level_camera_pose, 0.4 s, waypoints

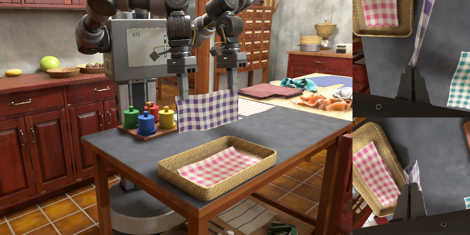R 22 224 933, 7 99 -12, -49 13 86, 2. L 194 223 1030, 7 99 -12, -48 14 87, 2. Base. Camera 418, 0 30 95, 100 1 0
R505556483507599488451513586002 L549556507507599488452514587002 B500500500

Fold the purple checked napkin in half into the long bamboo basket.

R506556483506599488452513587004 L549556508507599488452514587004 B500500497
